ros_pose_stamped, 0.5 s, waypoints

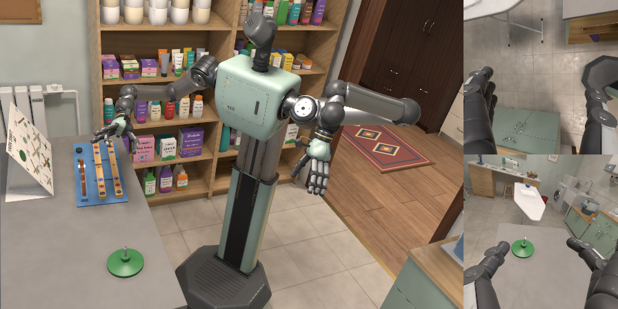R 479 -325 1193, 72 65 -23, 69 -65 33, 83, tips 0 -56 145, 23 103 129, 0 45 146, -23 103 129. L 360 391 1350, 42 3 -91, -59 -75 -29, 126, tips 0 76 145, 23 -74 147, 0 -74 147, -23 -74 147. Base. Camera 1455 696 2151, -73 -39 -56, -55 82 14
right_pose: {position: {x: 0.4790, y: -0.3250, z: 1.1934}, orientation: {x: -0.673, y: -0.403, z: -0.609, w: 0.119}}
right_gripper: {position: 0.0832}
right_thumb: {thumb_x: 0.0000, thumb_y: -0.0555, thumb_z: 0.1453}
right_index: {index_x: 0.0230, index_y: 0.1025, index_z: 0.1290}
right_middle: {middle_x: 0.0000, middle_y: 0.0454, middle_z: 0.1459}
right_ring: {ring_x: -0.0230, ring_y: 0.1025, ring_z: 0.1290}
left_pose: {position: {x: 0.3604, y: 0.3908, z: 1.3499}, orientation: {x: -0.916, y: 0.340, z: -0.197, w: 0.087}}
left_gripper: {position: 0.1261}
left_thumb: {thumb_x: 0.0000, thumb_y: 0.0758, thumb_z: 0.1449}
left_index: {index_x: 0.0230, index_y: -0.0741, index_z: 0.1465}
left_middle: {middle_x: 0.0000, middle_y: -0.0741, middle_z: 0.1465}
left_ring: {ring_x: -0.0230, ring_y: -0.0741, ring_z: 0.1465}
base: {forward: 0.0000, left: 0.0000, turn_left: 0.000}

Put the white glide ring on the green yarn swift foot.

right_pose: {position: {x: 0.4361, y: -0.4423, z: 1.1425}, orientation: {x: -0.700, y: -0.388, z: -0.570, w: -0.185}}
right_gripper: {position: 0.0539}
right_thumb: {thumb_x: 0.0000, thumb_y: -0.0393, thumb_z: 0.1370}
right_index: {index_x: 0.0230, index_y: 0.1021, index_z: 0.1295}
right_middle: {middle_x: 0.0000, middle_y: 0.0307, middle_z: 0.1308}
right_ring: {ring_x: -0.0230, ring_y: 0.1021, ring_z: 0.1295}
left_pose: {position: {x: 0.3595, y: 0.3911, z: 1.3501}, orientation: {x: -0.915, y: 0.339, z: -0.198, w: 0.088}}
